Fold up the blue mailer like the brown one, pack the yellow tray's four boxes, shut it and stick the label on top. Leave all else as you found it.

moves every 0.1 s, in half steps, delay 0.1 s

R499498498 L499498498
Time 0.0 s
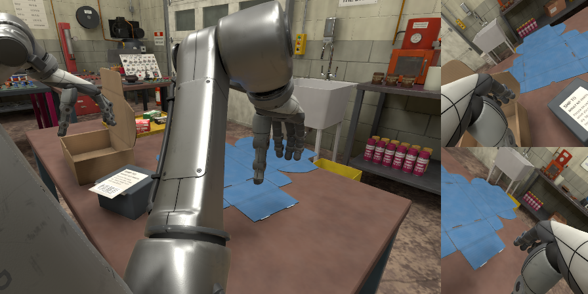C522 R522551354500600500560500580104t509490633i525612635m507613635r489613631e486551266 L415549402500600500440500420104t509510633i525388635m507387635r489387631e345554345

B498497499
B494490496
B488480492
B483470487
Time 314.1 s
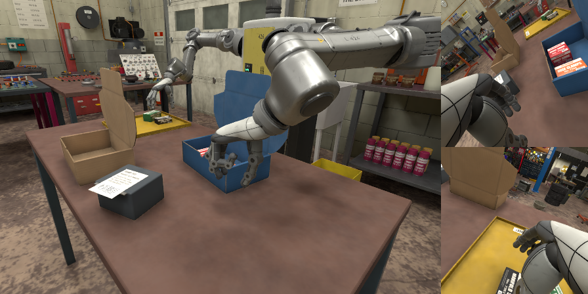C522 R428573560512595473420493440096t510495633i524607635m506608635r488608632e463493668 L506563364493600505584509446040t514477634i526422635m506421635r489457571e599498392

hold
R501516502e493510494
R501534502
R501554502
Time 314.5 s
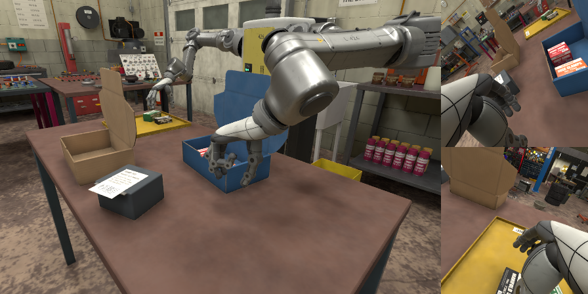C522 R428574560512595473420493440096t510495633i524607635m506608635r488608632e463493668 L505563364493600505584509446040t514477634i526422635m506421635r489457571e599499392

R501564502
R501560502
R501546502
R501524502
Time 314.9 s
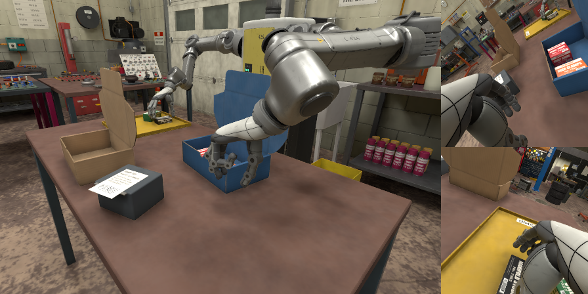C522 R428586560512595472421493440096t510495633i524607635m506608635r488608632e462503667 L505563364493600505584509446040t514477634i526422635m506421635r489457571e599499392

hold
hold
R502466500
R502434500
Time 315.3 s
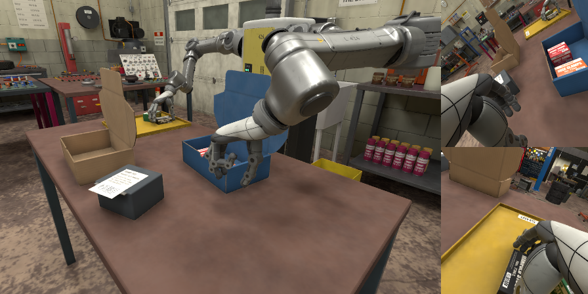C522 R428589560512595472420493440096t510495633i524607635m506608635r488608632e462506667 L505563364493600505584509446040t514477634i526422635m506421635r489457571e599499392

R501418502
R501424502
R501452502
hold
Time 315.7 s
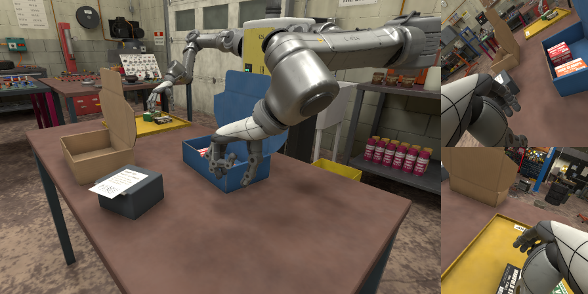C522 R428575560512595472420493440096t510495633i524607635m506608635r488608632e463494668 L505563364493600505584509446040t514477634i526422635m506421635r489457571e599499392

hold
hold
hold
R502516500
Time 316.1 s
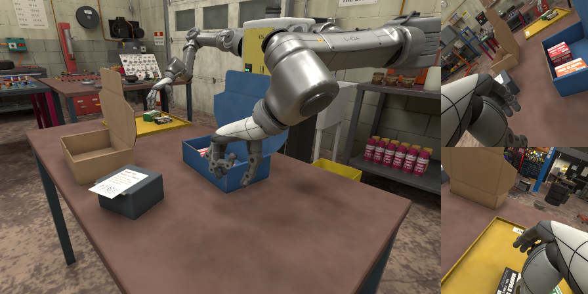C522 R428573560512595472420493440096t510495633i524607635m506608635r488608632e463492668 L505563364493600505584509446040t514477634i526422635m506421635r489457571e599499392

R502536500
R501554502e487544493
R501562502
R500558500
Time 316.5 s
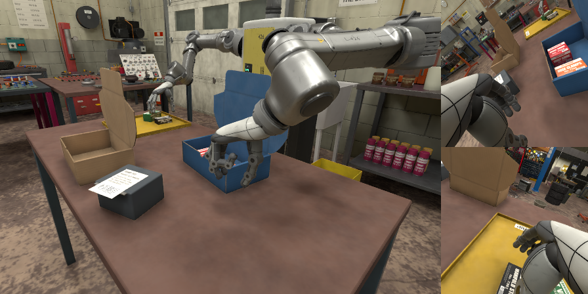C522 R428579560512595473420493440096t510495633i524607635m506608635r488608632e462498668 L505563364493600505584509446040t514477634i526422635m506421635r489457571e599499392

R501546502
R501524502
hold
hold
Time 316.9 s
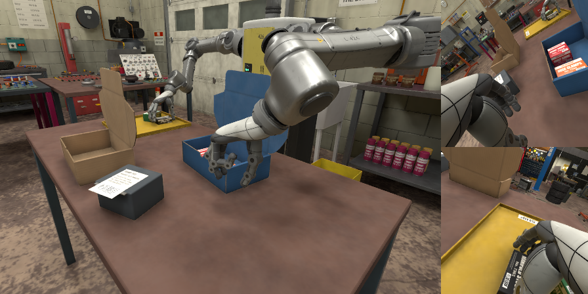C522 R428589560512595472421493440096t510495633i524607635m506608635r488608632e462506667 L505563364493600505584509446040t514477634i526422635m506421635r489457571e599498392

hold
R501468502
R501436502
R502418500
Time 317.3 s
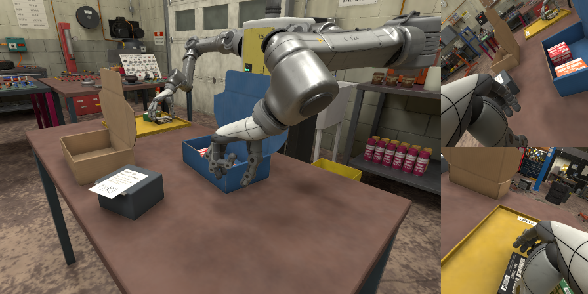C522 R428585560512595472420493440096t510495633i524607635m506608635r488608632e462504667 L505563364493600505584509446040t514477634i526422635m506421635r489457571e599499392

R502424500
R502452500
R501482502
hold
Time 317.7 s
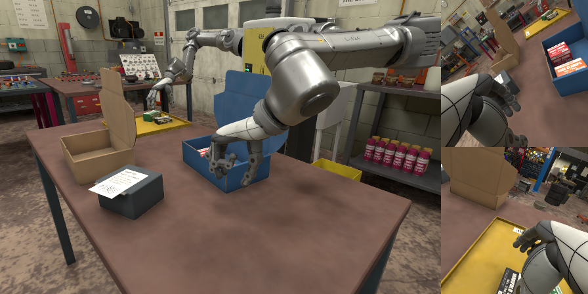C522 R428573560512595473421493440096t510495633i524607635m506608635r488608632e463492668 L506563364493600505584509446040t514477634i526422635m506421635r489457571e599498392

hold
hold
hold
R502516500
R502536500
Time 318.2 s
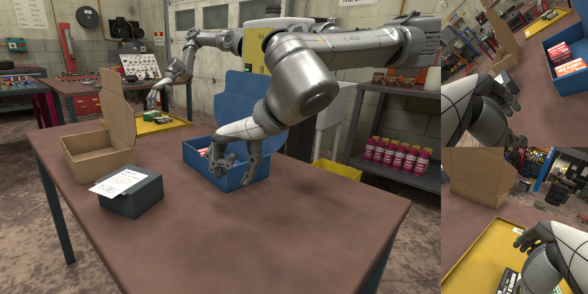C522 R428573560512595472420493440096t510495633i524607635m506608635r488608632e463492668 L505563364493600505584509446040t514477634i526422635m506421635r489457571e599498392

R501554502500502498500
R501562502
R501558502500500500500
R501546502e494536492
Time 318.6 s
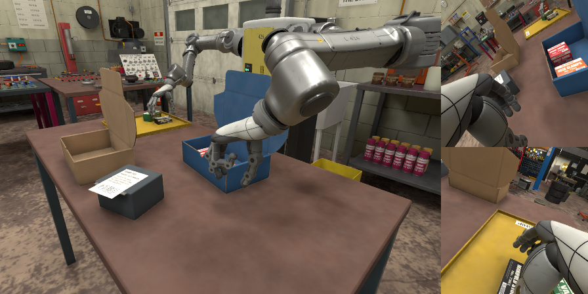C522 R428583560513595473420494440096t510495633i524607635m506608635r488608632e462501668 L505563364493600505584509446040t514477634i526422635m506421635r489457571e599498392

R501524502
R502508500
R502500500
hold
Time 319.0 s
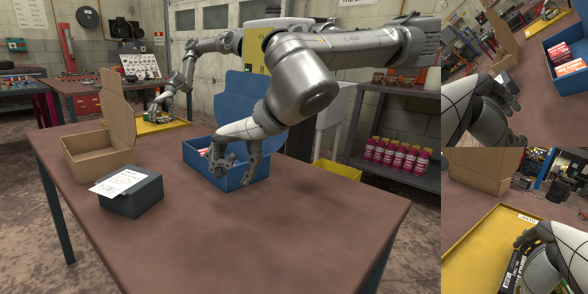C522 R428589560513595473420493440096t510495633i524607635m506608635r488608632e461506667 L505563364493600505584509446040t514477634i526422635m506421635r489457571e599499392

R500492502
R501466502
R501438502
R502422500
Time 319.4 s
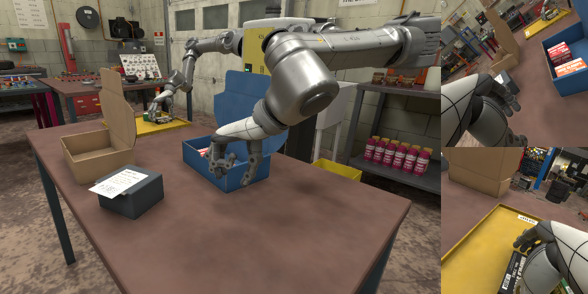C522 R428587560513595473420493440096t510495633i524607635m506608635r488608632e461503667 L505563364493600505584509446040t514477634i526422635m506421635r489457571e599499392

R502424500
R501452502
R501482502
hold
